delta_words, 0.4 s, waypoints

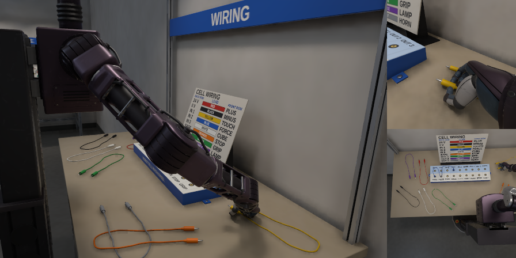R 151 479 804, -34 86 38, 75 0 66, 2, tips 15 28 89, 16 48 90, 5 37 61, -8 34 54, -18 33 49. Base. Camera 481, 1 25 97, 100 -3 0

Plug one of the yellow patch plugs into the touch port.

R up 44 tipaway 0 close 2t501510496i502491496m500500497r500500497l501500497 B500500500
